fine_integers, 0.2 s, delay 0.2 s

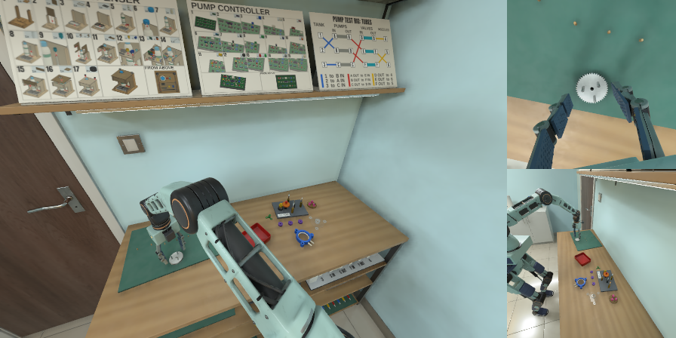R 473 454 838, -1 0 -100, 74 -67 0, 70. Base. Camera 10 130 1535, 85 -5 -52, -6 -100 0
47284,45350,83790,28709,12714,-112,6991,0,0,0

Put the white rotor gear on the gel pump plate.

47394,45309,81280,28744,12641,-92,6993,-9,5,0
